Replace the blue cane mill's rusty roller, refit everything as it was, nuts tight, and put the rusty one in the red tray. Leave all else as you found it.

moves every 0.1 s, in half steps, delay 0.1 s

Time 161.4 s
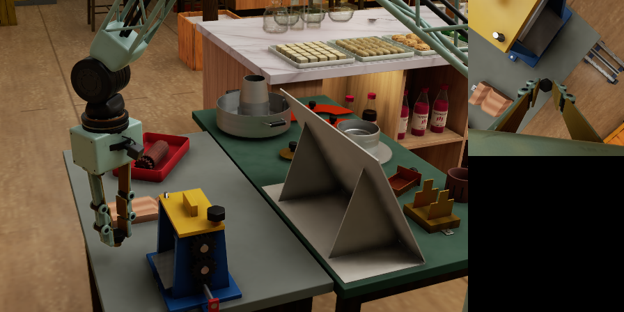C526 R438671509500600500442500418034e513496486

R503458500500464500500
R503460500499464498500
R504458499499462498500
R506460501499462498500
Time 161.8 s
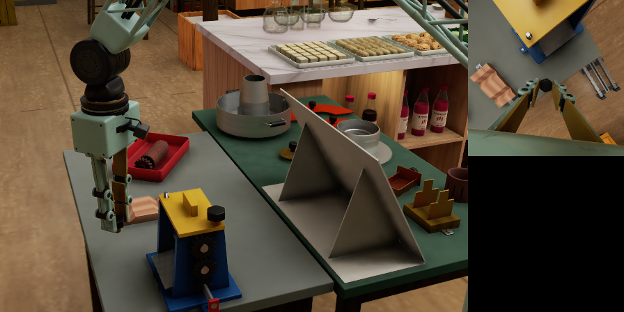C526 R439662509500600500467500405034e517491485

R508462501500462500500
R510460500500464500500
R513460498500464500500
R514462499500462497500
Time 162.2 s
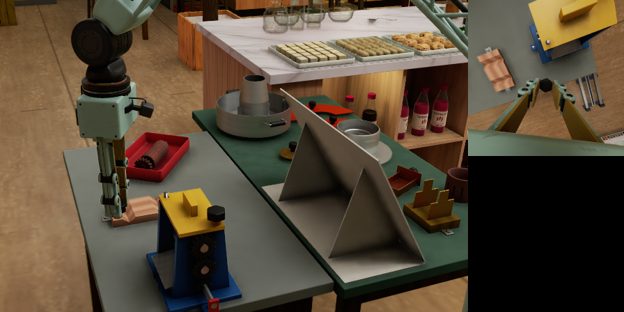C526 R441652509499600500499500400034e522485484

R517464500500462497500
R520464500499462498500
R524468499499462498500
R527468500500464500500
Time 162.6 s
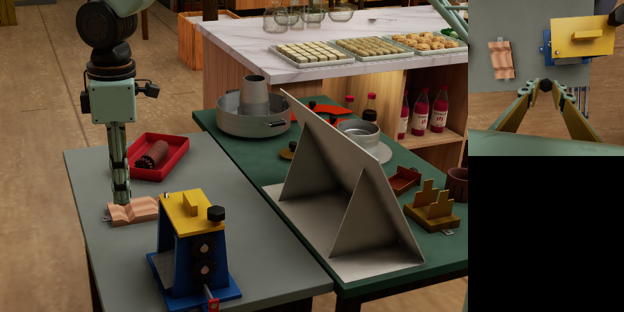C526 R445645509500600500527500404034e528480483

R527472500500464500500
R530470500499462498500
R532474499500462497500
R533474501500462497500
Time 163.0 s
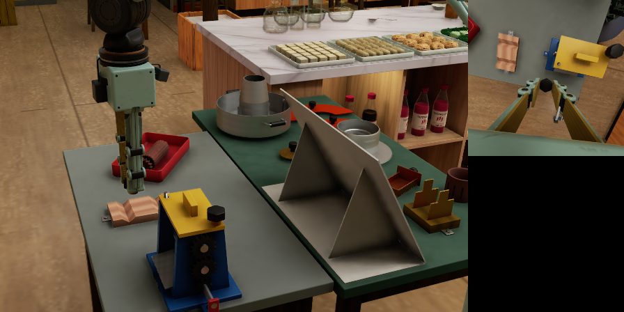C526 R452639509499600500553500415034e534474482

R534476499499464498500
R534476499499464498500
R536478498499462498500
R534482499500462497500
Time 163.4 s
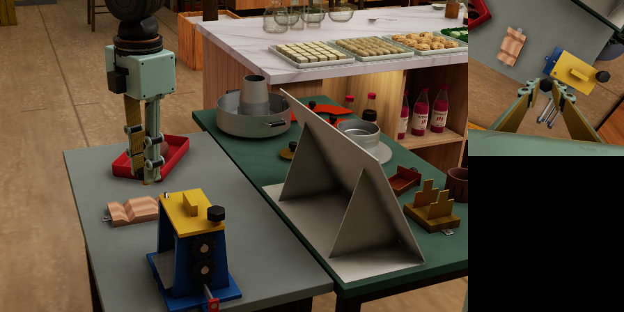C526 R458634509499600500572500431034e541468481

R534496499500464497500
R532510499500464497500
R522524499500464500500
R509528498500468500500
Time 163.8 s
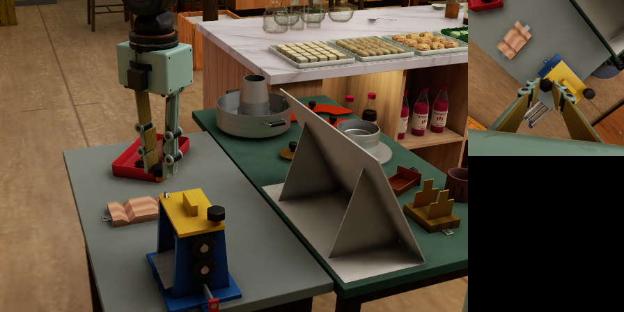C526 R465634509500600500589500453034e544466481

R503520500499480498500
R500508500
hold
R500500500501500502500
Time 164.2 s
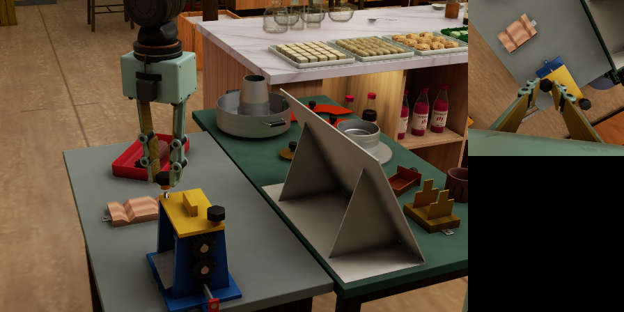C526 R466638509501600499594499465034e542468482

hold
hold
R500506500
R500512500
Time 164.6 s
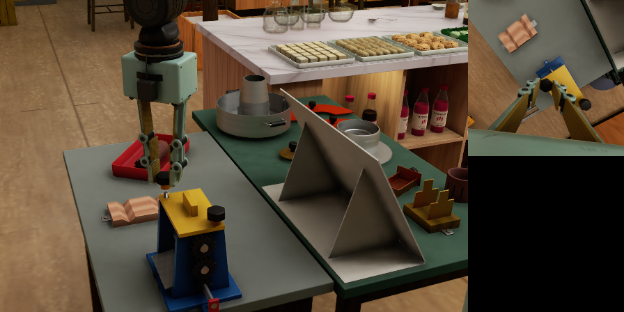C526 R466638509500600500594500465034e542468482

R500516500
R500514500
R500508500
hold
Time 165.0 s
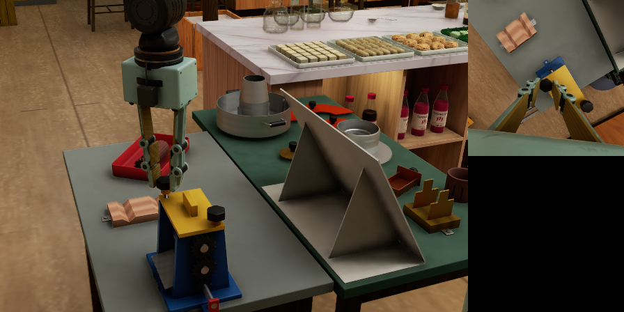C526 R466641509500600500594500465034e540469482

hold
R500504500
R500510500500506500500
R498508501500534500500
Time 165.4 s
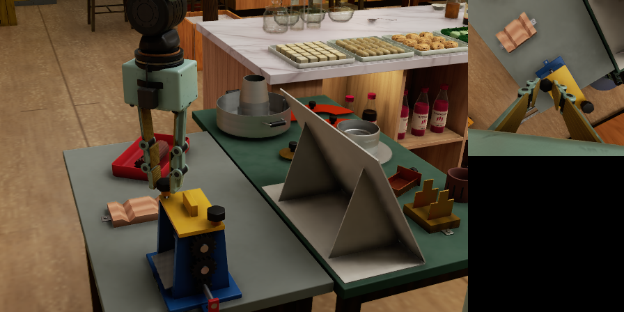C526 R466642509500600500593500463034e540469482

R500502500500566500500
R498502501499582498500
R500502500500584500500
R500502500500584500500
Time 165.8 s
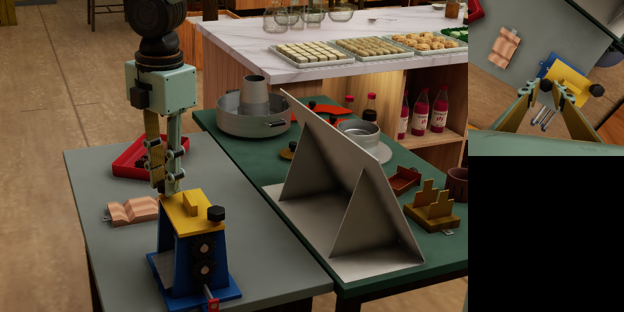C526 R466642509500600500560501420034e540469482

R498502501499582498500
R498502501500582500500
R498502501500584500500
R500502500500584500500
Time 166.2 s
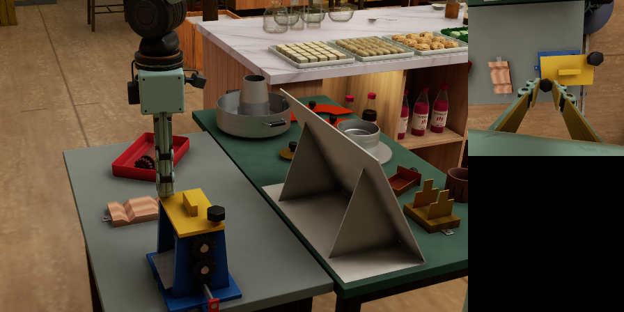C526 R466642509500600500502500400034e540470482

R500502500500584500500
R500502500500584500500
R500502500500582500500
R500502500500582500500
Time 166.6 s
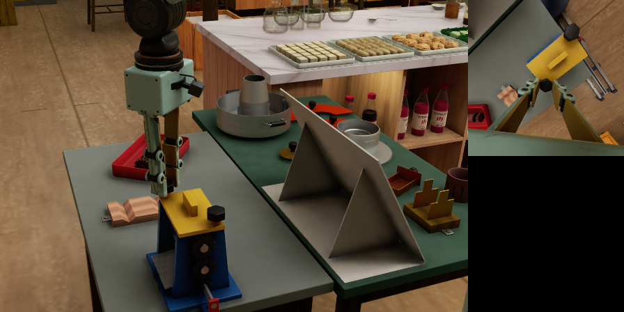C526 R466642509500600500437500422034e540470482

R500502500500584500500
R500502500500584500500
R500502500500584500500
R500502500500584500500
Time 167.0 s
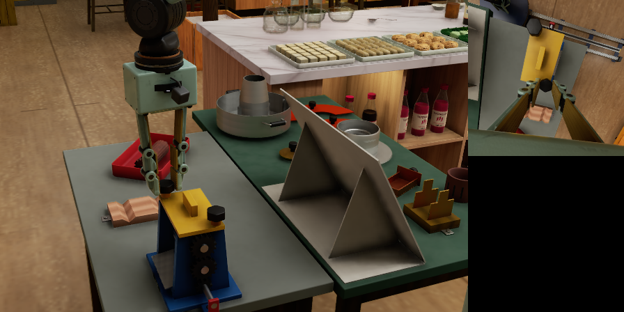C526 R466643509500600500403500474034e540470482

R500502500500584500500
R500502500500582500500
R500502500500584500500
R500502500500584500500
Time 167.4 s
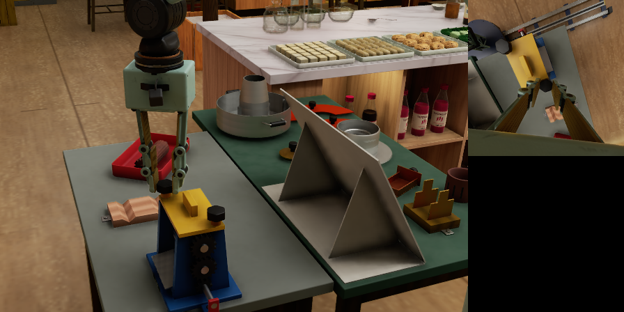C526 R466643509500600500404500528034e540470483

R500502500500584500500
R500502500500582500500
R500502500500582500500
R500502500500584500500
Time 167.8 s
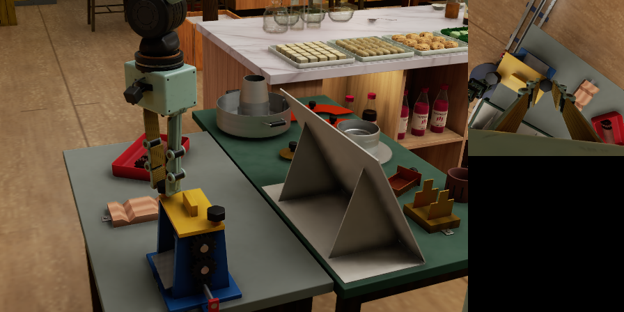C526 R466643509500600500438500579034e540470482

R500502500500584500500
R500502500500584500500
R500502500500584500500
R500502500500566500510
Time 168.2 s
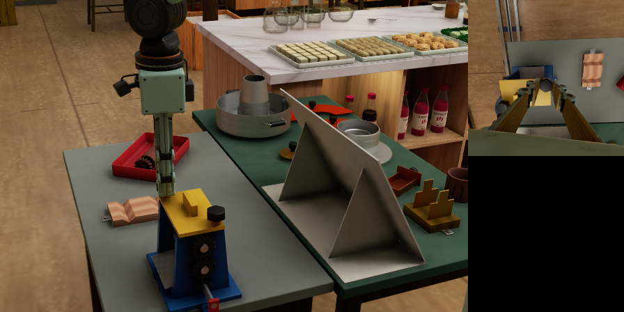C526 R466643509500600500503500600034e540470483

R500502500500534500507
hold
hold
R500498500500484500500
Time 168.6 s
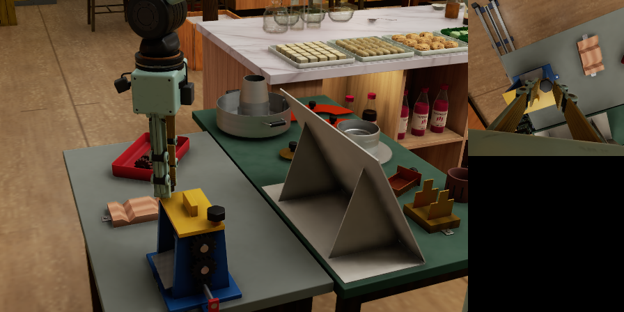C526 R466643509500600500511500599041e539470483

R500498500500452500500
R500500500500426500500
R500500500500416500500
R500500500500416500500
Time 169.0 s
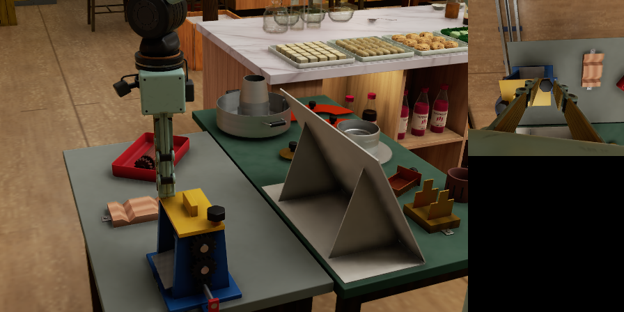C526 R466643509500600500458500591041e540470483

R500500500500418500500
R500500500500418500500
R500500500500418500500
R500500500500418500500
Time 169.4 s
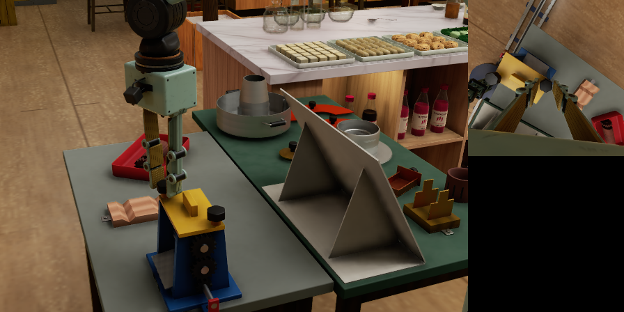C526 R466643509500600500418500557041e540470482

R498500501500418500500
R500500500500418500500
R500500500500416500500
R500500500500416500500
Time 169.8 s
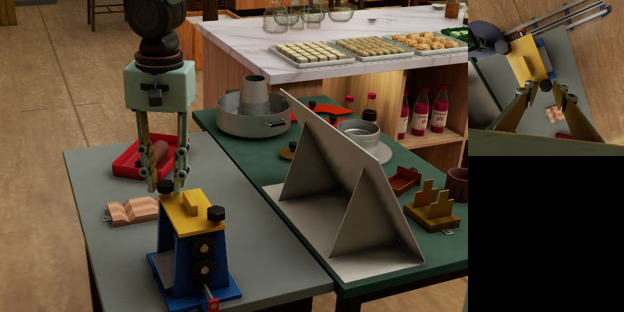C526 R466643509500600500400500490041e540470482

R500500500500418500500
R500500500500418500500
R500500500500418500500
R500500500500418500500
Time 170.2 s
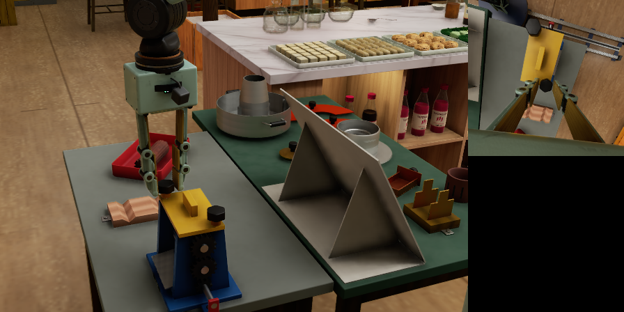C526 R466643509500600500420500440041e540470482

R500500500500418500500
R500500500500418500500
R500500500500416500500
R500500500500416500500
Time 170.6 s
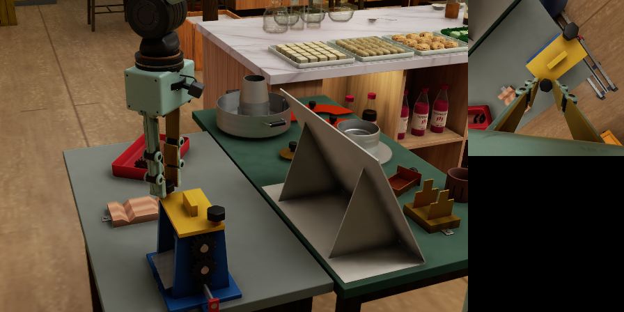C526 R466643509500600500470500405041e540470482

R500500500500418500500
R500500500500418500500
R500500500500418500500
R500500500500418500500
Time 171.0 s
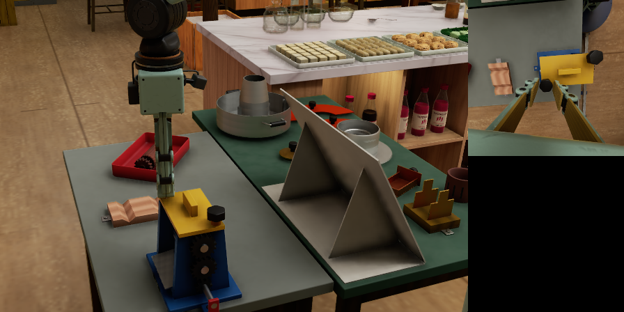C526 R466643509500600500530500405041e540470483

R500500500500418500500
R500500500500418500500
R500500500500418500500
R500500500500416500500
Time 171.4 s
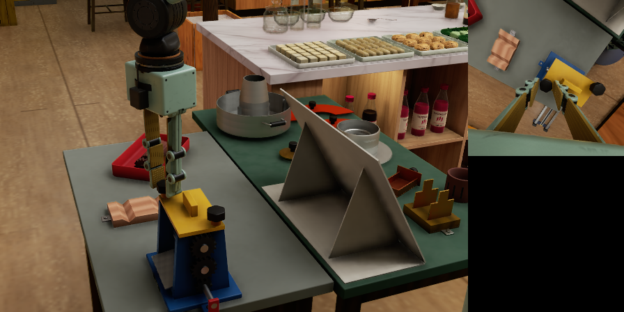C526 R466643509500600500580500440041e540470483

R500500500500416500500
R500500500500418500500
R500500500500418500500
R500500500500418500500
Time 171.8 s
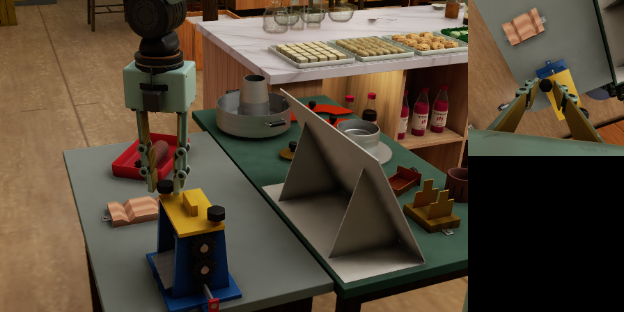C526 R466643509500600500600500498041e539470483

R500500500500418500500
R498500501500438500500
R500500500500472500500
hold
